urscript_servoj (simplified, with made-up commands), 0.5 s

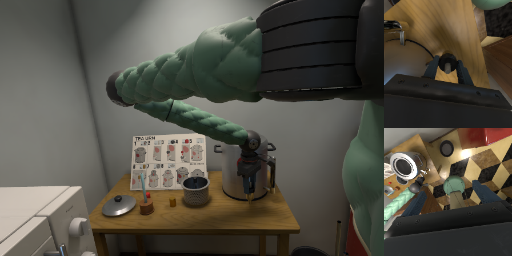R joints 119 28 -92 101 -63 96 -106, 687 1 704, 0 0 -100, 0 -100 0, 110. L joints 85 63 -121 122 67 -62 -54, 563 327 109, 0 0 -100, -87 50 0, 41. Torso joints 801. Base. Camera -262 317 595, 93 27 -25, 26 -96 -8
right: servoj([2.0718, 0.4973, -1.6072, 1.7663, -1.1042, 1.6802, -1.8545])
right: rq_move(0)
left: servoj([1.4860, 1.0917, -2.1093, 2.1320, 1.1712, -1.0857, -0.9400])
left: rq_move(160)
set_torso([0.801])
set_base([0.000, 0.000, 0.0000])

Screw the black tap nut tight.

left: servoj([1.4553, 1.1032, -2.0695, 2.1323, 1.1637, -1.1008, -0.6864])
left: rq_move(137)
